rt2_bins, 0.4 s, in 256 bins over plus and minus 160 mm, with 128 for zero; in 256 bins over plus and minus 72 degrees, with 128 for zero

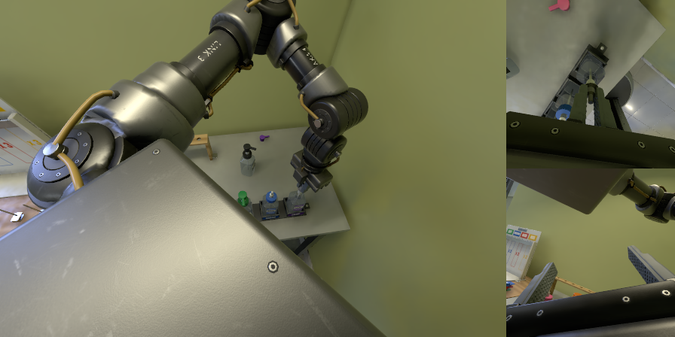R 154 172 263, 14 85 50, 78 -41 47, 110. L 414 127 180, 0 0 -100, -29 -96 0, 12. Base. Head 43 56. Camera 102 48 707, 41 38 -83, 68 -73 0

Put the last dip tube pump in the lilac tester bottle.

0 128 128 128 128 128 128 0 128 128 109 128 128 128 234 128 128 128 128 128
